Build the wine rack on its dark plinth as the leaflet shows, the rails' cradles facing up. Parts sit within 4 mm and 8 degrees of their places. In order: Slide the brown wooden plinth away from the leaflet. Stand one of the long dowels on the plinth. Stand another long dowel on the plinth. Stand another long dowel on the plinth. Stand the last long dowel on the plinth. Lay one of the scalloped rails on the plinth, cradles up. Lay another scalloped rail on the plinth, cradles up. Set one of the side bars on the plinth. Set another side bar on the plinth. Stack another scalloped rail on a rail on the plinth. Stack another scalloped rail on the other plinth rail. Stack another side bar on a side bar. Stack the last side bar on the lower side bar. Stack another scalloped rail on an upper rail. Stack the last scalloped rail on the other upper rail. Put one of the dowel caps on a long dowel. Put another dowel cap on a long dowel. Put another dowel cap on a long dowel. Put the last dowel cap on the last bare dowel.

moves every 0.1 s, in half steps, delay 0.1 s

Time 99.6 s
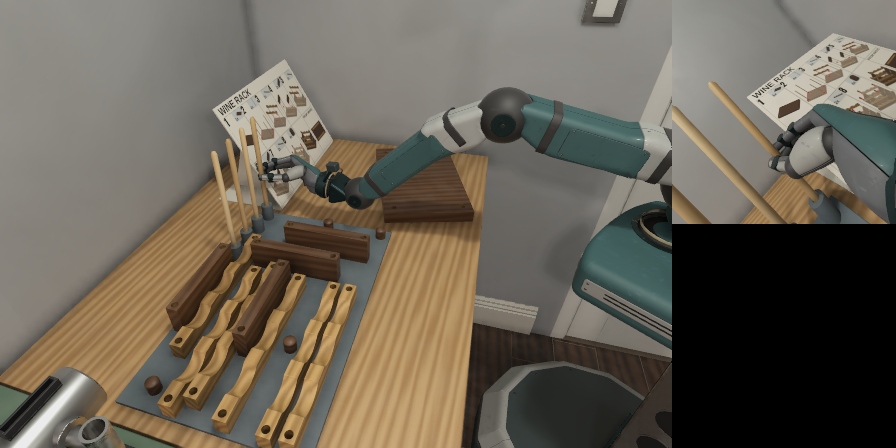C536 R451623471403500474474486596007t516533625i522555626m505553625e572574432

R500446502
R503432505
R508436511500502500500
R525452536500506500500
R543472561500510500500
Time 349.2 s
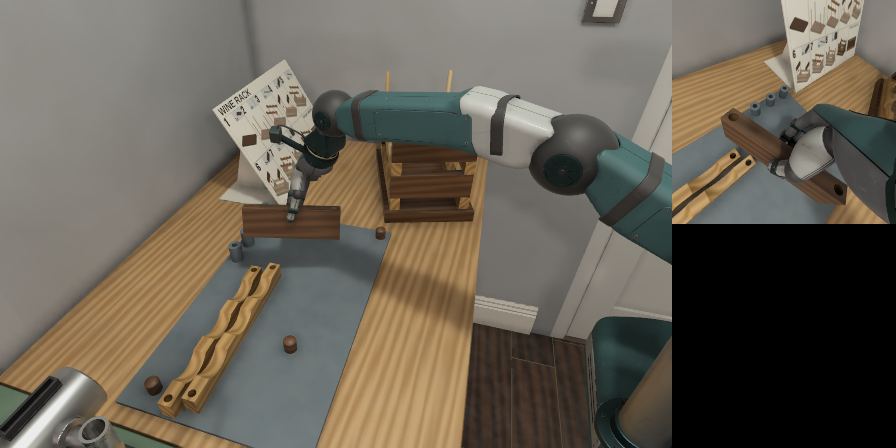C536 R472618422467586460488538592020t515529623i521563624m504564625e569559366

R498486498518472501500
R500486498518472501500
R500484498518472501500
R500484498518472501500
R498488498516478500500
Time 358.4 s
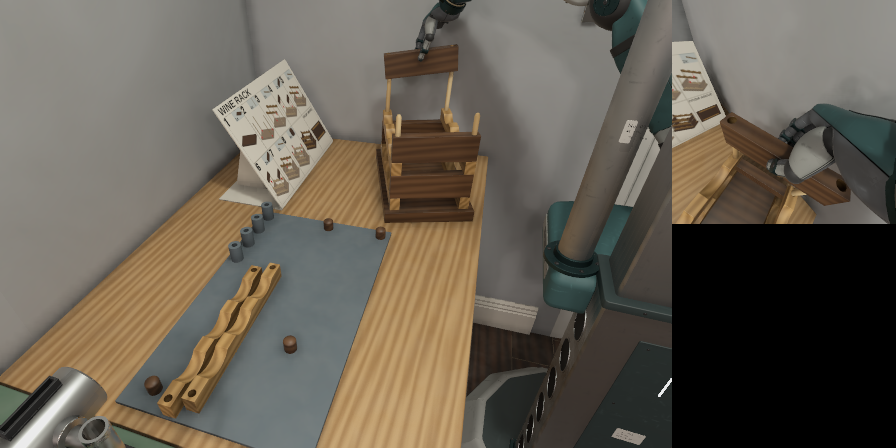C536 R552578545468593483498517599019t517529624i521563624m504563624e618531448

R500486500
R500474500
R500468498
R500470498
R500482498
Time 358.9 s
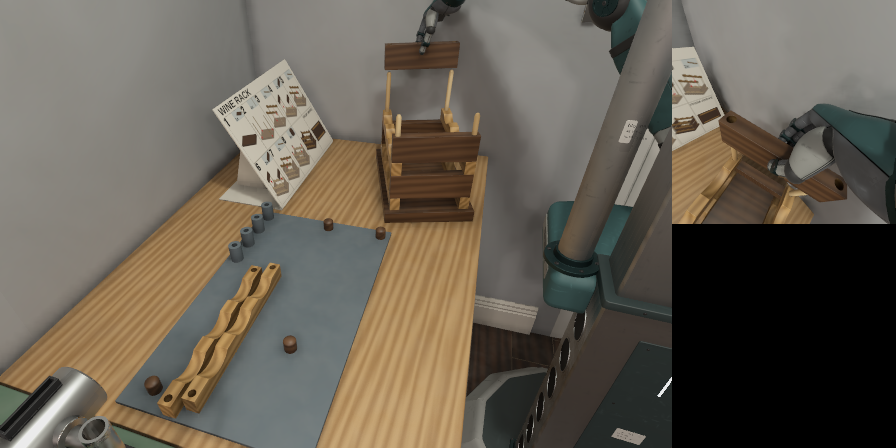C536 R552572545468593483498517599019t515529623i521563624m505563625e618531449

hold
hold
R502504500502500500500
R504508499504500503500
R504508499506500503500
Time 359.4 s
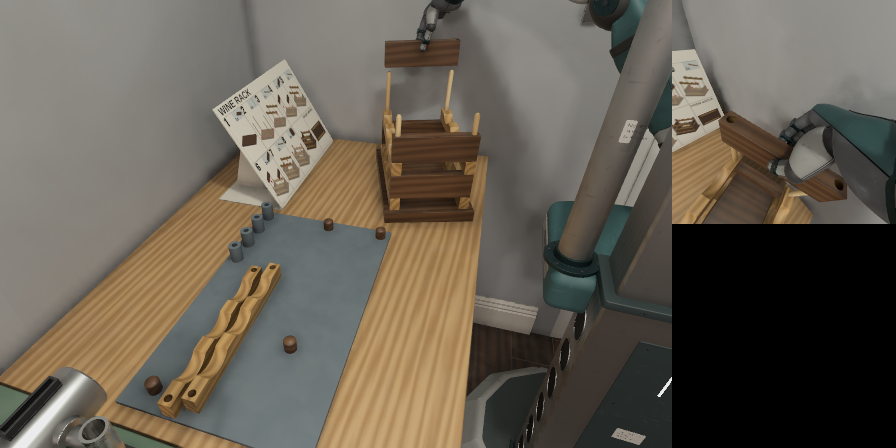C536 R553573545468593485498515599019t515529623i521563624m505563625e618530448

R504506499506500503500
R502504498504500503500
R502500498
hold
hold
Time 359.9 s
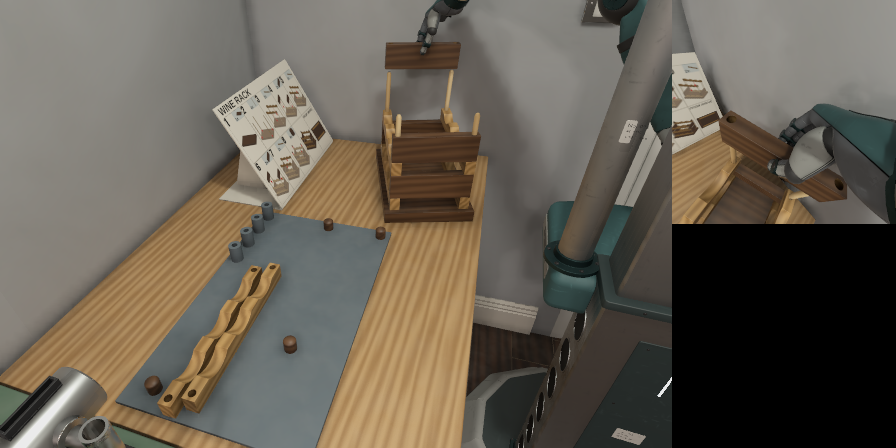C536 R553574544466593487498512599019t515529623i521563624m505563625e619528446

R500506500
R500510500t503519494m500492497
R500512500
R500512500
R500512500
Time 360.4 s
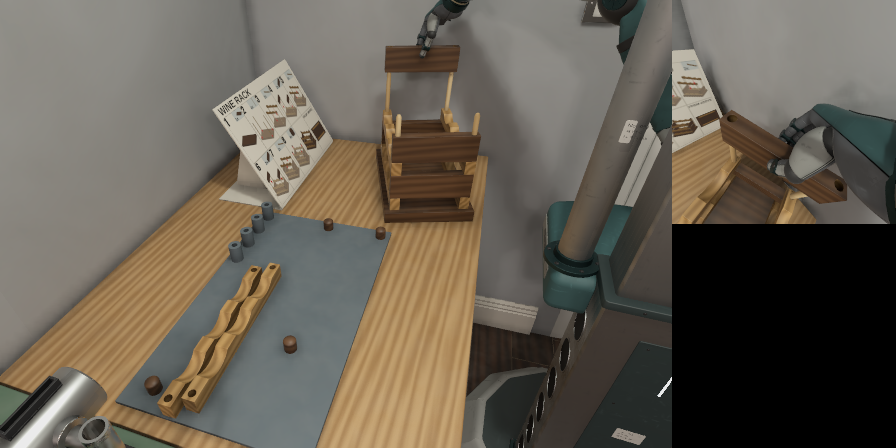C536 R553576545466593487498513599019t516529624i521563624m505563625e619528446

R502510500
R502506500
hold
hold
hold
R500514498
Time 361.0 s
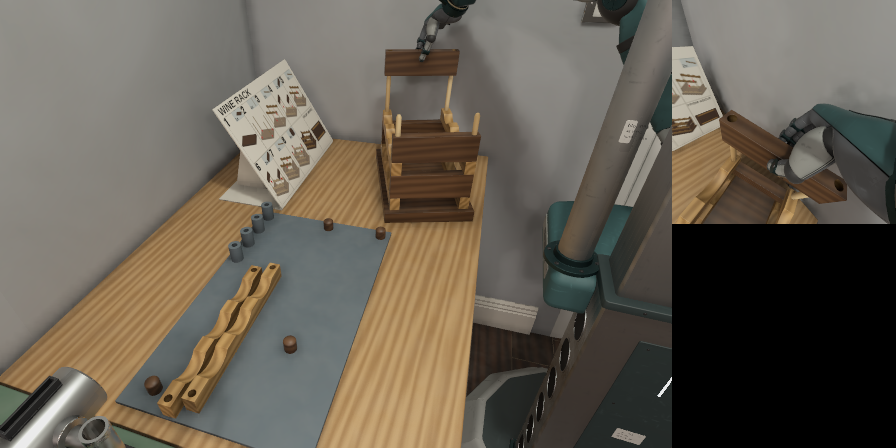C536 R553578545466593487498513599019t516529624i521563624m505563625e619529446

R498532498502498500500
R498540500
R500540500502498500500
R500550500
R500560498
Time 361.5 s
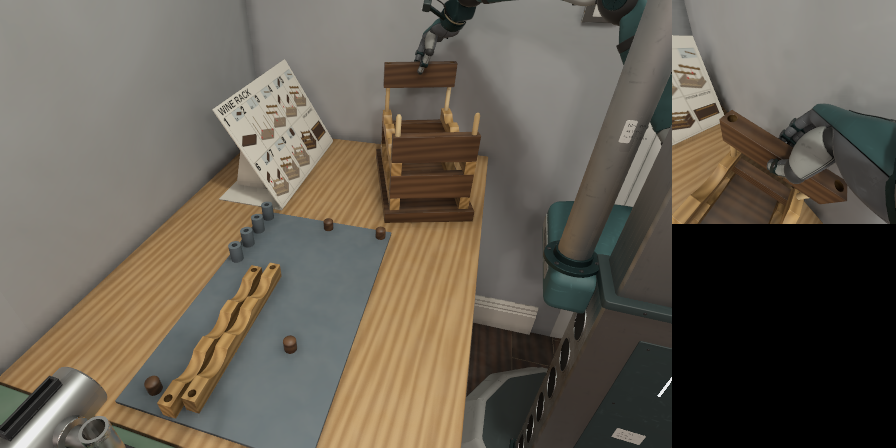C536 R553588545466593488496511599019t516529624i521563624m505563625e619528446

R500562500
R500556500
R502544500
R502530498
R502514498
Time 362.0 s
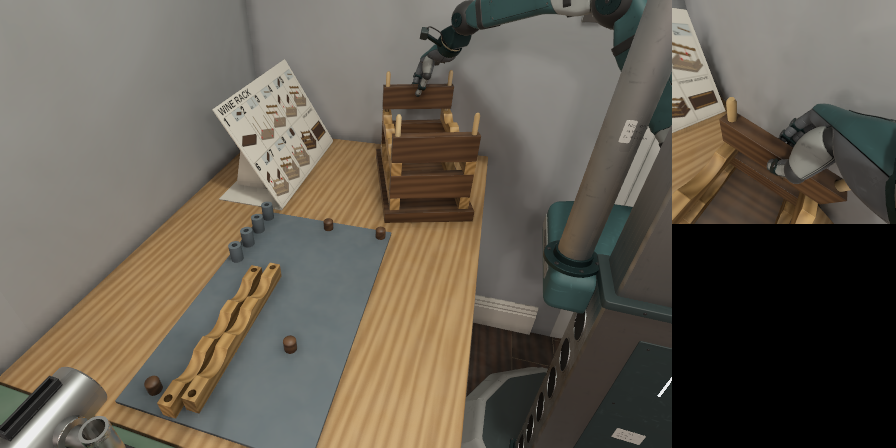C536 R552602545466593488496511599019t516529624i521563624m505563625e618530448

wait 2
R500500500t501510497i499494498m500496498
Rt499500500i500499500m500499500
Rt500498500i500502500m500502500
Rt500496500i500504500m500504500
Rt500495500i500507500m500509500
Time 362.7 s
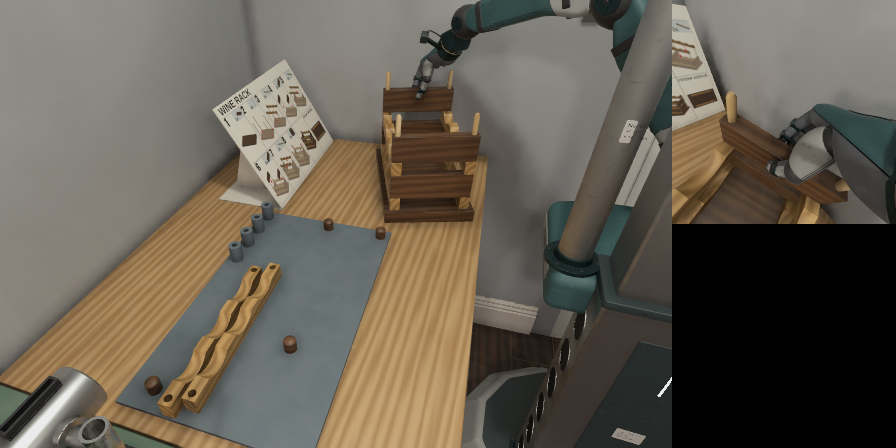C536 R552604544466593488496511599023t516526624i521564625m505564625e618531448

Rt500495500i500507500
Ri500504501
Ri500502501
R502488500
R502470500
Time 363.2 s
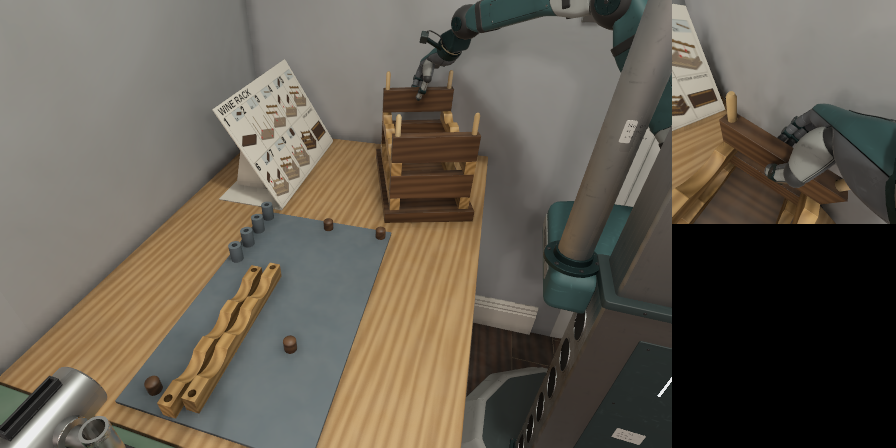C536 R552604544466593488496511599036t516521624i521572625m505573625e618530448

R500450500
R500436500t499500501
R500424500
R500412500
R500416500
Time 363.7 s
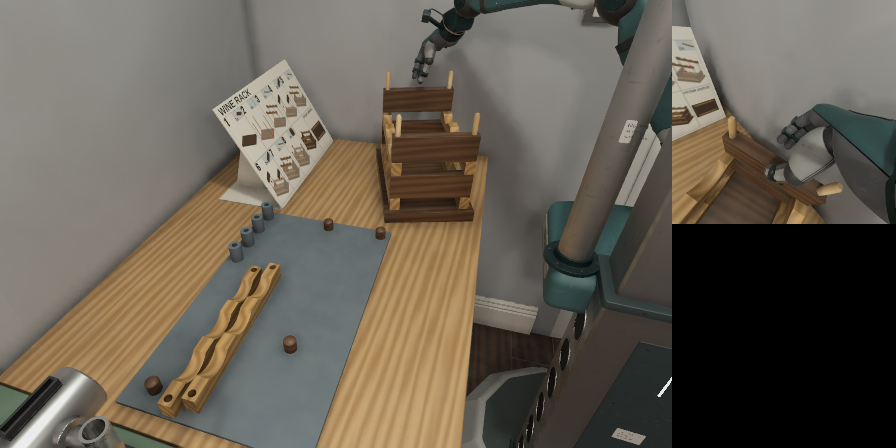C536 R553587545466593488496511599037t515521625i521572625m505573625e619528446

R500434500
R500458498
hold
hold
hold
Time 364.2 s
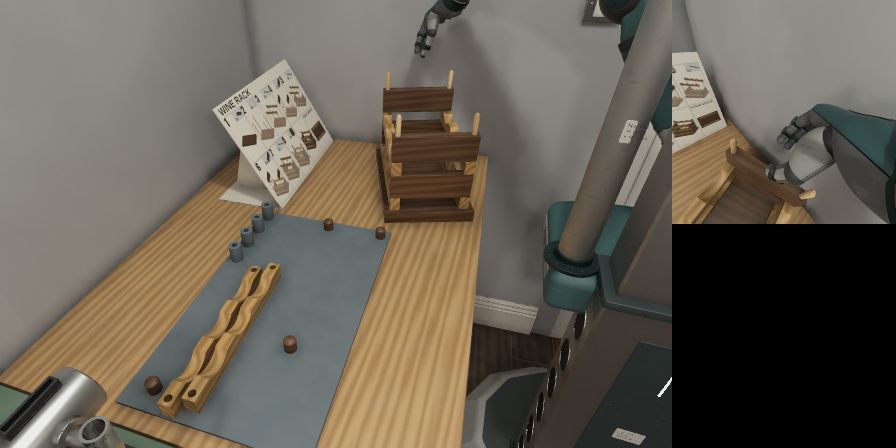C536 R553575544466593488496511599037t515521625i521572625m505573625e620528445

hold
B498500500
B493500501
R500498500 B486500501
B478500502
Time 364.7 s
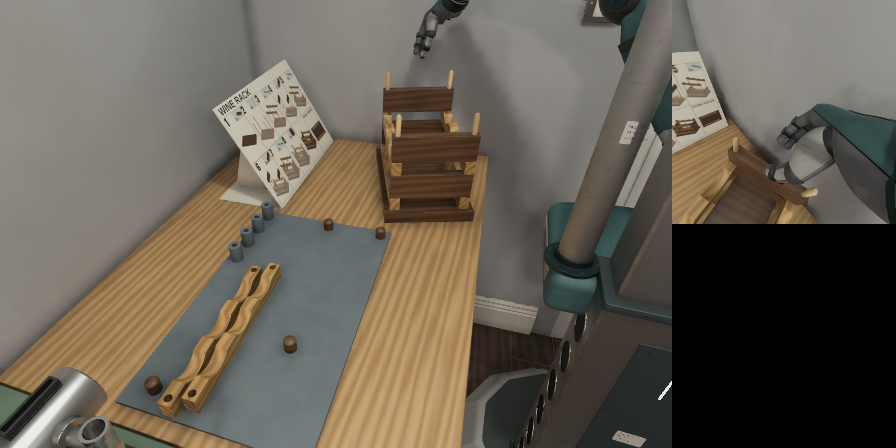C536 R552575543466593488496511599037t515521625i521572625m505573625e619528444

B470500502
B462500503
B456500503
B450500504
B445500504
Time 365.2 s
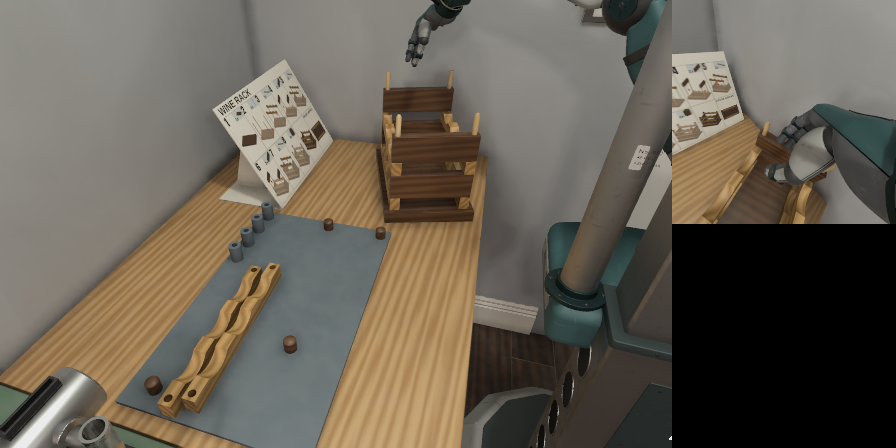C536 R543575524466593488495511599037t515521625i521572625m505573625e612528428

B441500505
B437500506
B433500506
B430500506
B429499506
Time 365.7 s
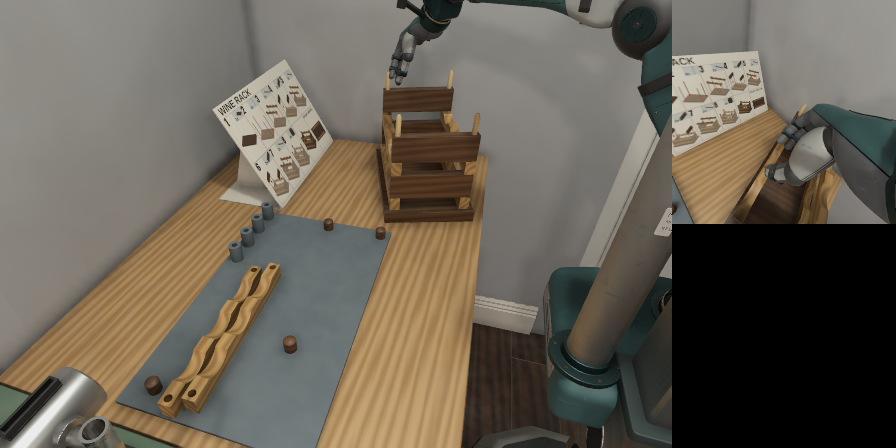C536 R527575486467593487493511599037t515521625i521572625m505573625e597528389

B429499506
B429500504
B430500504
B432500506
B435499506
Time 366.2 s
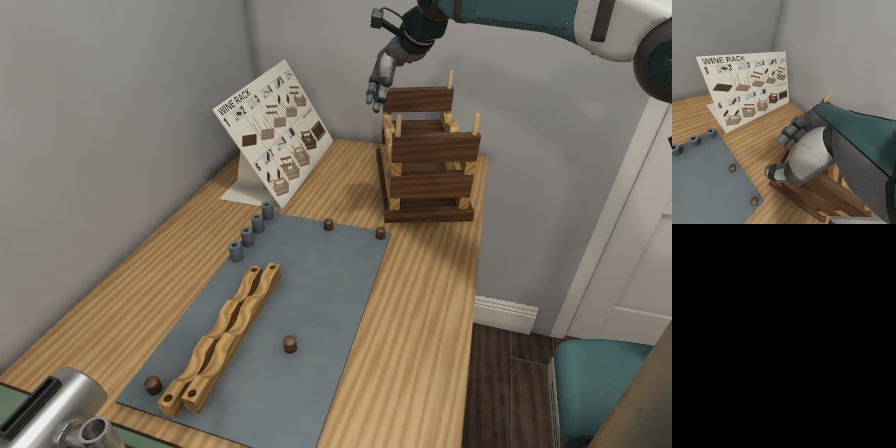C536 R514575451467593487491511599037t515521625i521572625m505573625e587528359

B438500505
B443500503
B448500504
R500502502500498500500 B454500504
B460500503
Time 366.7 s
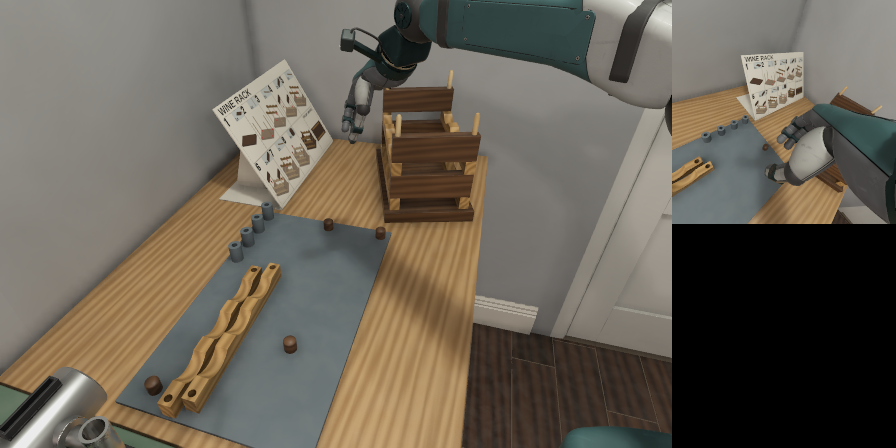C536 R502575420467593486489511599037t515521625i521572625m505573625e576528328

B467500503
B474500503
B482500502
B490500501
hold
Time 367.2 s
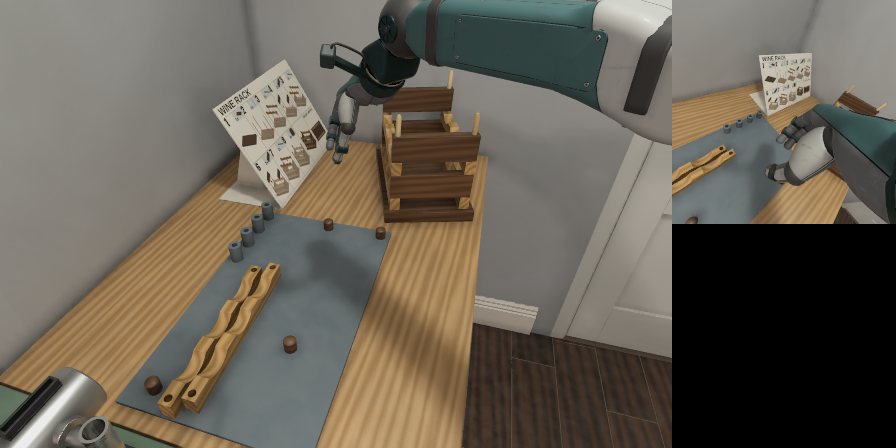C536 R496575404468594486488511599037t515521625i521572625m505573625e570528311

hold
hold
hold
R489514492505492497500t500502500i500499500m499498500
R476532484507482493500t501505499i500497499m499499500
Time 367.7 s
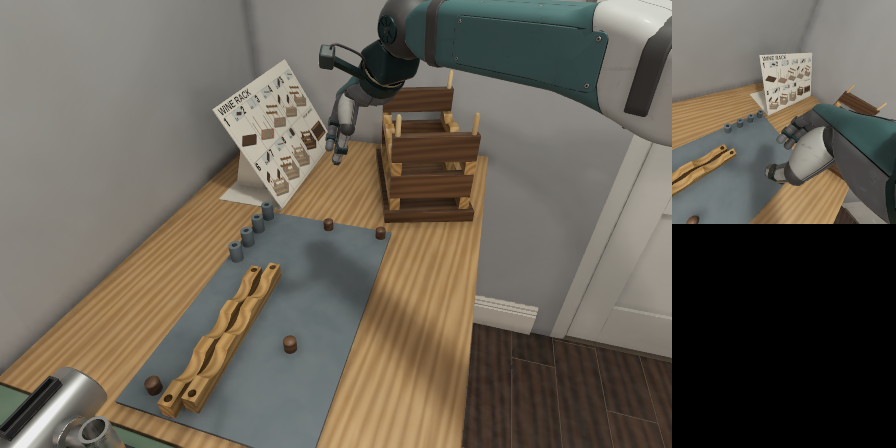C536 R495576404469594486486510598036t515521625i521572625m504572625e570528310

R465546478509476491500t500501500i500499500m500501500
R460552474512472490500m500499500
R458554471514470490500t500499500m500499500
R456554471514470490500
R456554473514470490500
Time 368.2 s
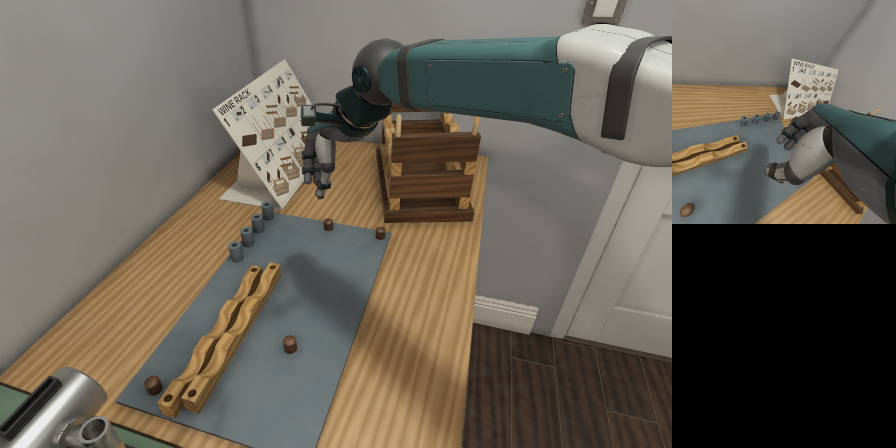C536 R486588398480597489464503593033t515523624i521571625m504571625e567529309

R456554471514470490500
R456556471514470490500
R456554471514470490500
R458556471514470490500
R458554469516470490500
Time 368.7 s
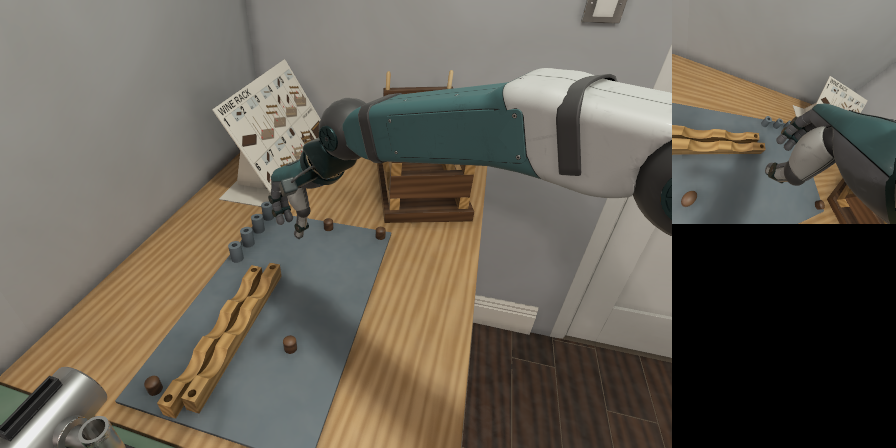C536 R475604391492600498439496579033t515523624i521571625m504571625e560533309

R458554469515470492500
R456556469515472492500
R456556471515472492500
R456556469516470490500
R458556469516470490500
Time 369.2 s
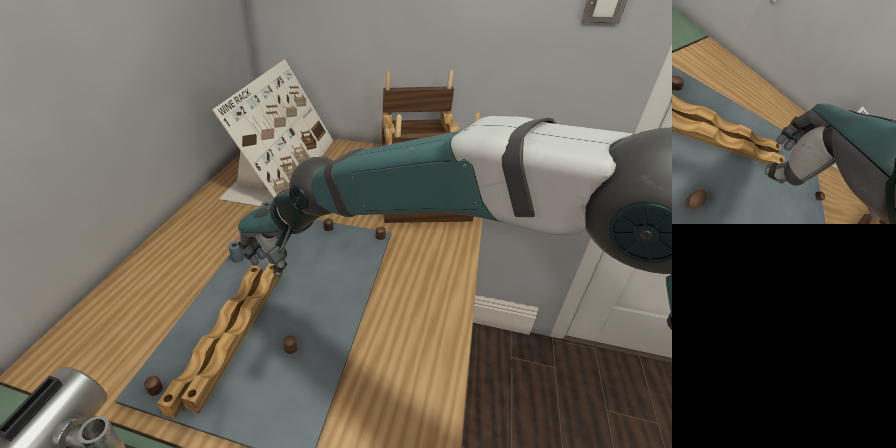C536 R464619384499599511419492558033t515523624i521571625m504571625e553538309

R458556469515472492500
R458556469517472493500
R458554469517472493500
R465546475513476494500
R475534480511484496500
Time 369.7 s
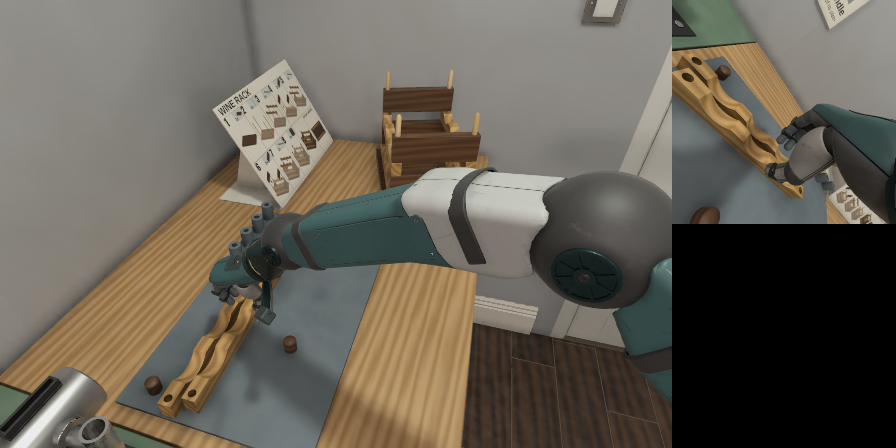C536 R453634376502596527406493533033t515523624i521571625m504571625e545546309

R486518488506490499500
hold
hold
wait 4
R500498498
hold
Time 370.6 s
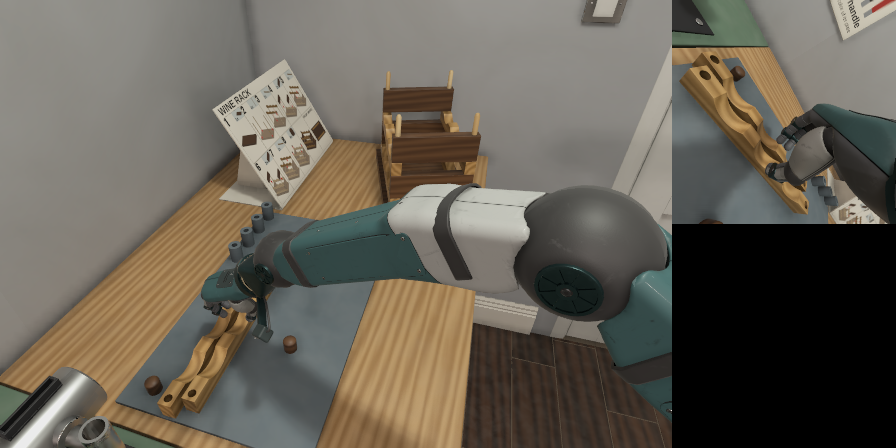C536 R450637375502595531404493527033t515523624i521571625m504571625e542548308

R500500500
hold
R500504500
R500518500
R500532500
